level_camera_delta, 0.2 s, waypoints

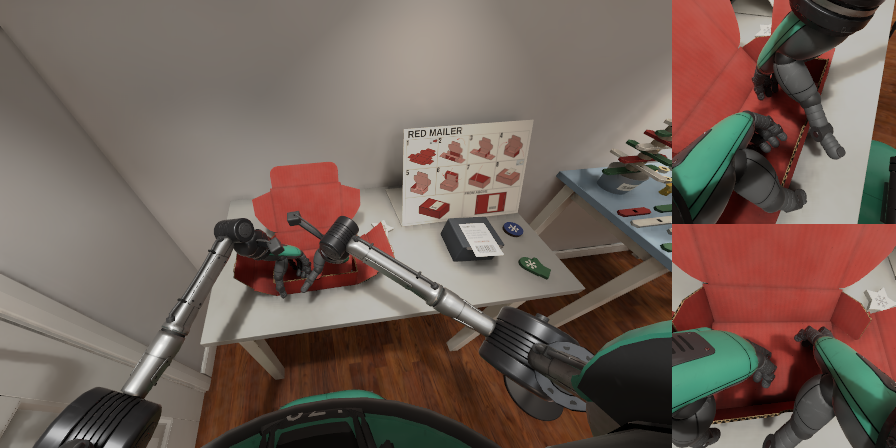R -52 568 329, -40 87 -28, 29 41 86, 96, tips 15 -36 106, 21 130 107, 4 131 108, -12 131 104, -31 125 83. L -102 575 304, 15 89 -44, -60 -27 -75, 68, tips 15 -5 124, 21 -88 125, 4 -86 125, -10 -84 120, -28 -90 109. Base. Head -8 46. Camera 607, 0 75 66, 100 -1 0

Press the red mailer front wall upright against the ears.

R499498497497500501500t500500500i500501499m497502500r499491507l500499500 L498512497497500500497t497495500i500500500m499497500r496492502l500500500 B500500500
